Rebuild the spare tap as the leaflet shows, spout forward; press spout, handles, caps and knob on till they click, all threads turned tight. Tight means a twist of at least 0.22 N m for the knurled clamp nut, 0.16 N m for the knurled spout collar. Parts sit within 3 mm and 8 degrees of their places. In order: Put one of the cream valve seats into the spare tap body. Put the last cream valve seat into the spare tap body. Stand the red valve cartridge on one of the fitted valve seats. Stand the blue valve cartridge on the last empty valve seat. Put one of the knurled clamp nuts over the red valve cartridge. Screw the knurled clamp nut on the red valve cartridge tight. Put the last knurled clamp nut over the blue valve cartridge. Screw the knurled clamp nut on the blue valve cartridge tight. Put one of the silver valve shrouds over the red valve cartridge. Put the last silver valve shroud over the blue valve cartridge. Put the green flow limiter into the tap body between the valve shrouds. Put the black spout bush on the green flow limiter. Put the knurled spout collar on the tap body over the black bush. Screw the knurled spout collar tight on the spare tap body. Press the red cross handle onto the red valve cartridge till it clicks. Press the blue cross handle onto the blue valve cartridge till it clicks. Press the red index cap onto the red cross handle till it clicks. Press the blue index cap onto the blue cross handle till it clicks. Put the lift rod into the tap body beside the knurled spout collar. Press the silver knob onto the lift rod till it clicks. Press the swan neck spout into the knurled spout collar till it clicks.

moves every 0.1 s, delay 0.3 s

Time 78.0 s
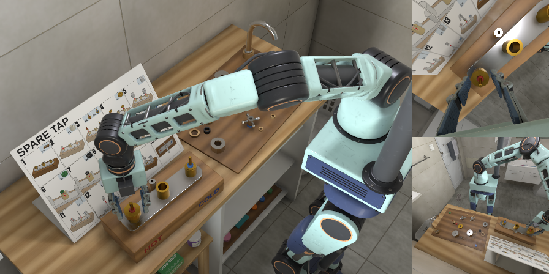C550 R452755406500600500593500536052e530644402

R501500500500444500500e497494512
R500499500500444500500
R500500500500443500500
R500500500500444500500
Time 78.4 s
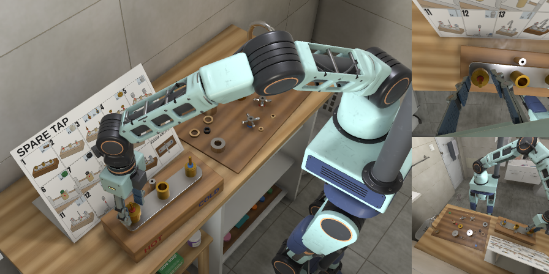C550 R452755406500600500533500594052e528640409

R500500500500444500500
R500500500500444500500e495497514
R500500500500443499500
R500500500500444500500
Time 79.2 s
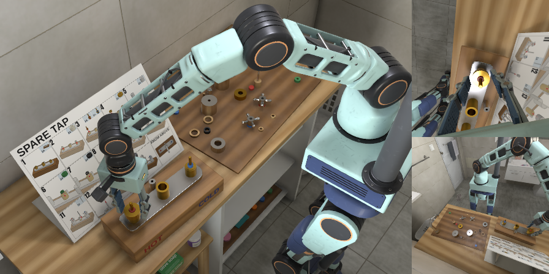C550 R452755406500600500404500528052e524636422

R501500500500443500500
R500500500500443500500
R499500500500447500478
R499500500500468500500
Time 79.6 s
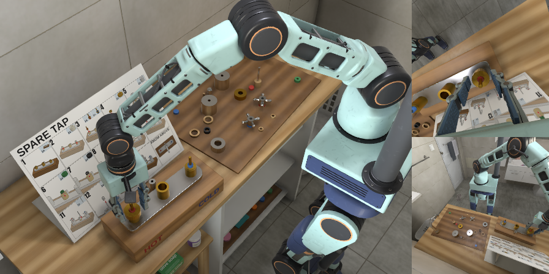C550 R452755406500600500423500436052e522636429

hold
R501500500500499500500
hold
hold
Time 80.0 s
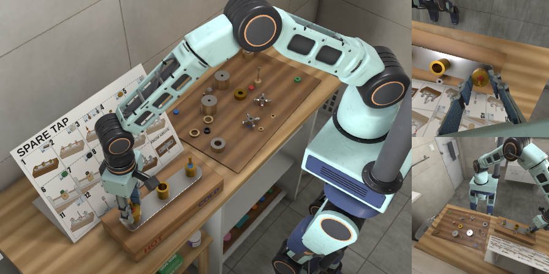C550 R452755406500600500474500403040e520637436

R501500500500504500500
R501500500500523500500
R501500500500544500500e504498484
R501500500500554500500
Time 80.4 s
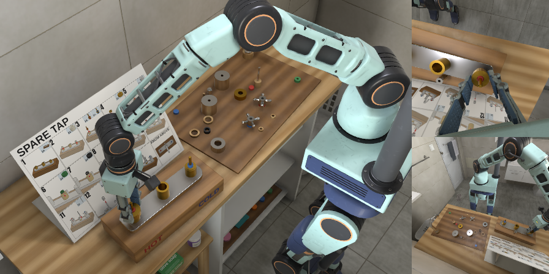C550 R452755406500600500474500404040e520637436

R501500500500554500500
R501500500500555500500
R501500500500555500500
R501500500500555500500e506500482
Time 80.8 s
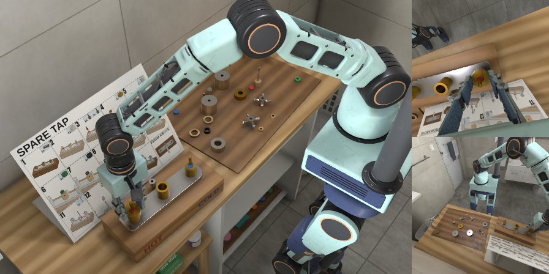C550 R452755406500600500428500431039e521636431

R501500500500555500500
R501500499500555500500
R501500499500554500500
R501500499500554500500
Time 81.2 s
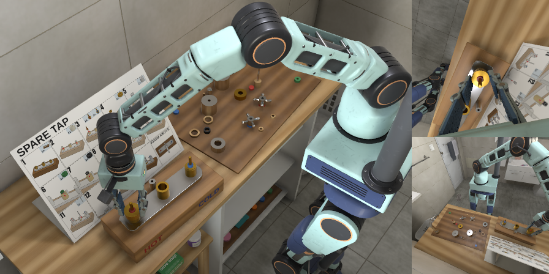C550 R452755406500600500402500518039e523636424

R501500499500554500500e505504481
R501500499500554500500
R501500499500554500500
R501500499500553500500
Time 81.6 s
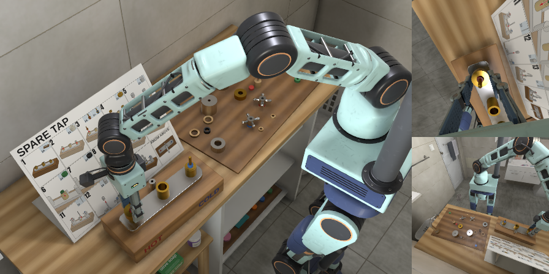C550 R452755406500600500447500585039e525637418

R501500499500554500500
R501500499500554500500e504508484
R501500499500554500500
R501500499500554500500
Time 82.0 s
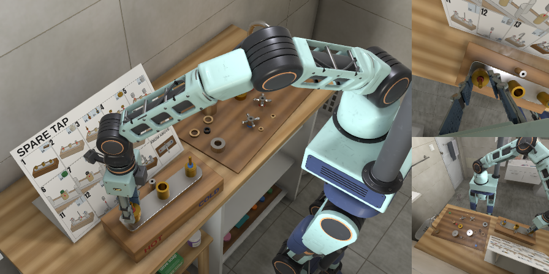C550 R452755406500600500526500596039e527639411

R501500499500554500500
R500500500500553500500e504510486
R500500500500551500500
R500500500500539500500
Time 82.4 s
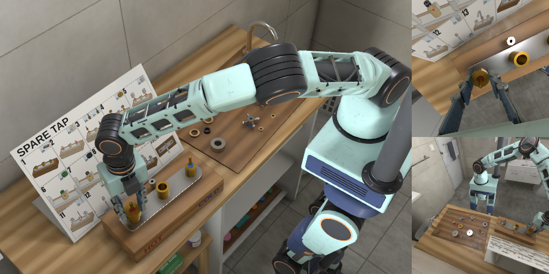C550 R452755407500600500589500545039e529643405

R500500500500525500500
R500500500500513500500
hold
hold
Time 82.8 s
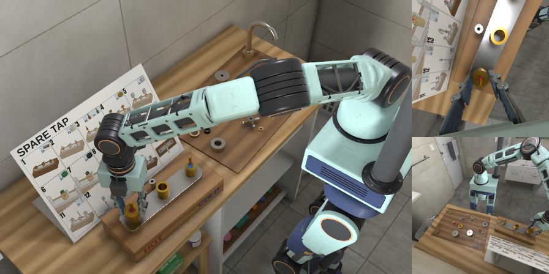C550 R451755407500600500598500481039e530646400

R500500500500508500500
R500500500500514500500
R500500500500511500500
hold
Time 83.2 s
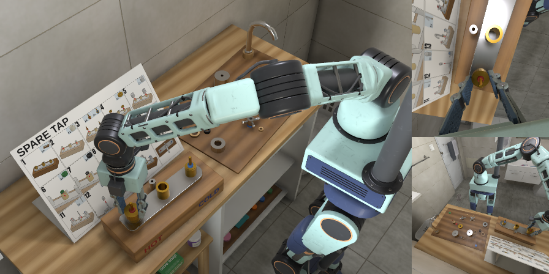C550 R451755407500600500596500473039e530647399

hold
R500500500500502500514
hold
hold
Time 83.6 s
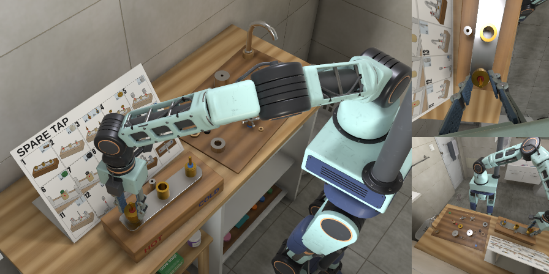C550 R451755407500600500593500463039e530647399

hold
R500498500
R501487501
R503476506e507487501
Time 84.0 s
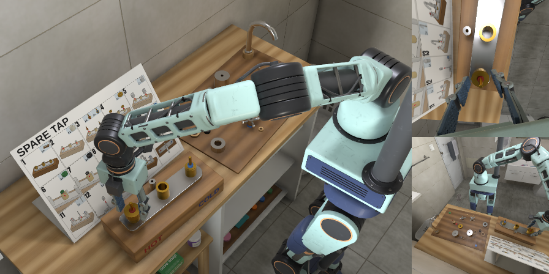C550 R451755407500600500592500462054e531647398

R510473521500499500500e510479505
R517476535500498500503e511473510
R521486545500497500500e509474514
R522496548500495499500e505479517
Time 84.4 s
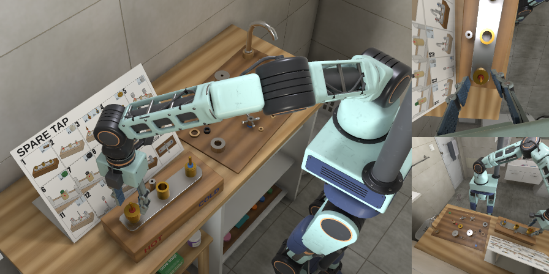C550 R452750408500600500592500462054e532644399

R523502549500493499500e502482519
R523505550500492499500e500484520
R523506550501491500500e499486522
R523507549501490500500e498488523
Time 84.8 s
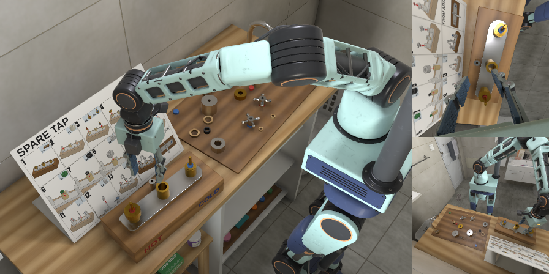C550 R461743426499600500594500466057e536633405

R523507548500490499500e497490524
R523507549500490499500e495492526
R523507550501490500500e496492527
R523507549501490500500e496493528
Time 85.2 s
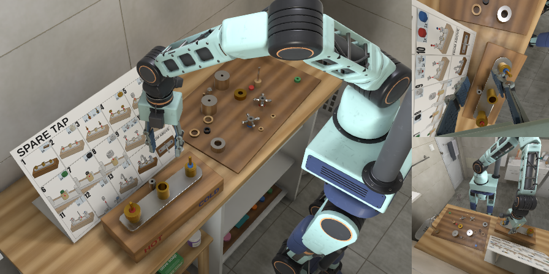C550 R472746450499600500598500482057e536626415

R523506549500490500500e495495530
R523507550500490500500
R523507549501491500500
R523506549501490499500
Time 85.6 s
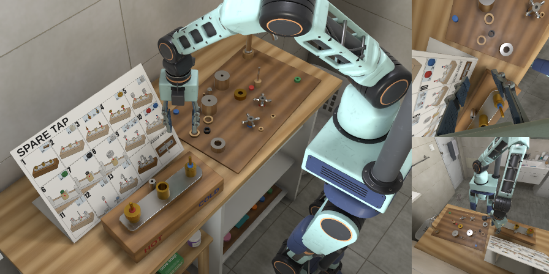C550 R483749472500600500600500497057e534622427

R523506549500490500500
R523507549500490500500
R524507550501490500500
R523507549501490500500e497506533
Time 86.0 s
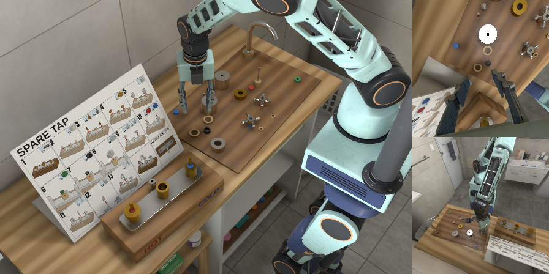C550 R491752492500600500599500511057e532621442

R523507548500491500500
R523507549500491500500
R524507549501490500500
R524506550501490500500
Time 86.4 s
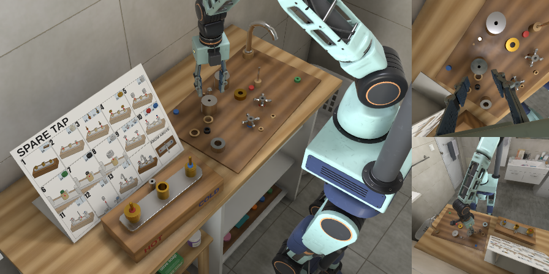C550 R502755513500600500597500526057e531623458

R523506550501492500500
R523507549501494500500e504515535
R523509547500495500500e504517533
R522510545501497500500
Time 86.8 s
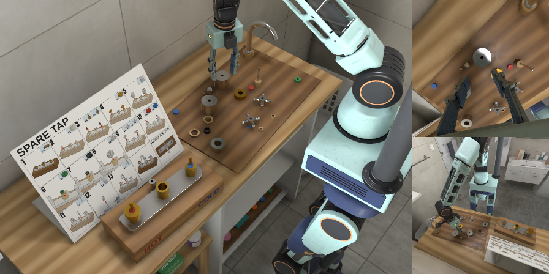C550 R513758538500600500591500541057e532627475

R517514536
R511518524501499500500
R505517512
R501512503
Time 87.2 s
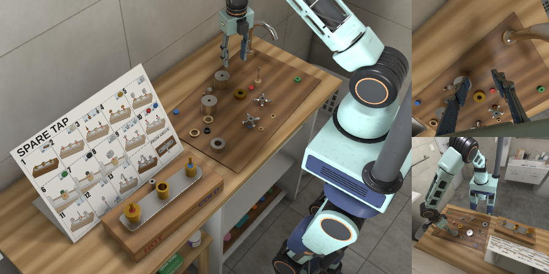C550 R523762558500600500588500547057e534634491

R500506500
hold
hold
hold
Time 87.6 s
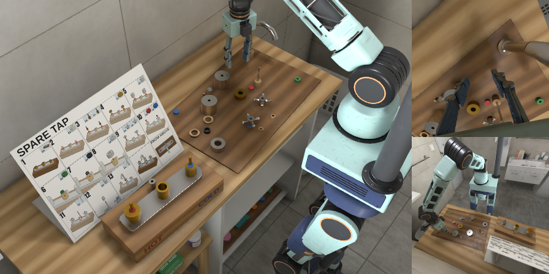C550 R525769563501600500588500548057e535640498

R500489497500501501500
R500478494500502501500
R501473485500507500500
R501476476499513499500
R501484471499516500500
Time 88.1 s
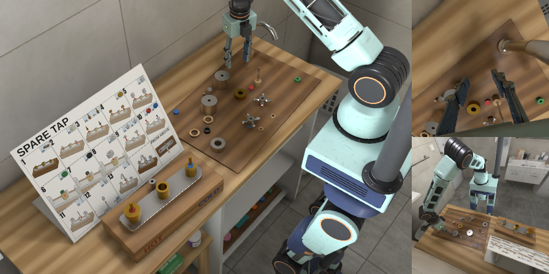C550 R525767562500600500588500547057e535639497

R501492469500517500500
R501498468500517499500e494490474
R501503467499516499500e494493476
R501509468499515500500e495496481
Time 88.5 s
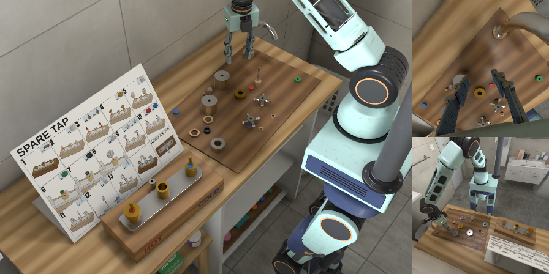C550 R525757553499600500595501532057e536629488

R501514471500515500500
R501521479500510500500
R500525488499504500500
R500520496
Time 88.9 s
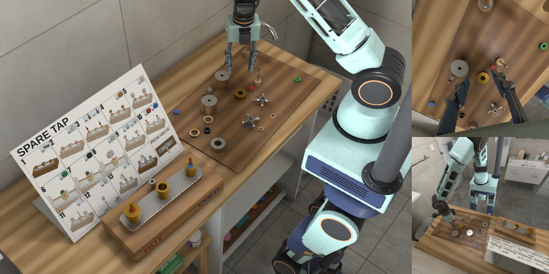C550 R526758539500600500600500507057e534625478

R500512499
R500506500500500500500
hold
R500500500
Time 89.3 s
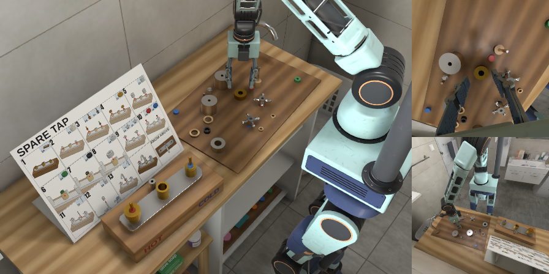C550 R526768532500600500600500497057e532629478

hold
R500501500
R501506500
R502512500
R502515500
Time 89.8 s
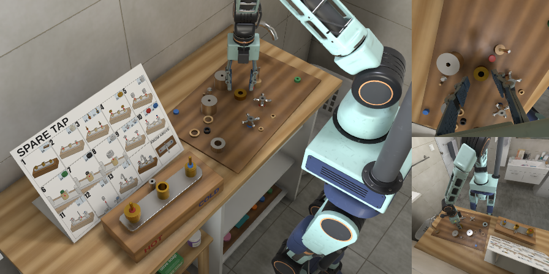C550 R526769532500600500600500497057e531630479

R501514501
R500510501
R500507500
hold
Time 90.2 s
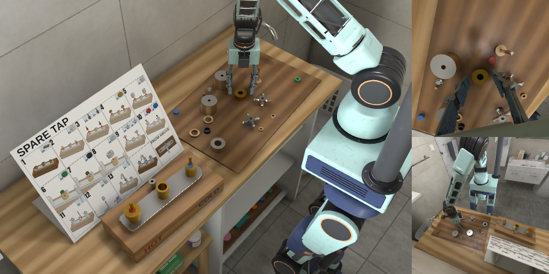C550 R527774532500600500600500497057e530632481

hold
hold
R500500500500500500473
hold
hold
